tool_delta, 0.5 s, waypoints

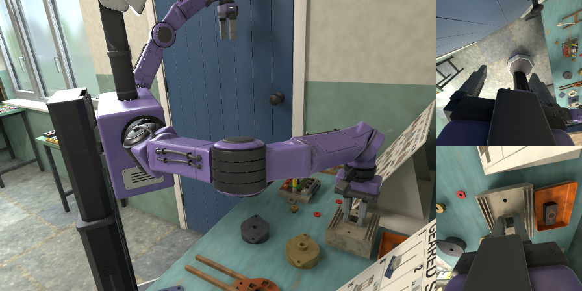R 307 475 617, 0 100 0, 82 0 -58, 24. L 40 40 1316, 0 100 0, 34 0 -94, 94. Base. Camera 543, -3 37 93, 100 8 0

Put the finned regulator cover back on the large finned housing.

R508489363500500500476 L499499500500500500500 B500500500
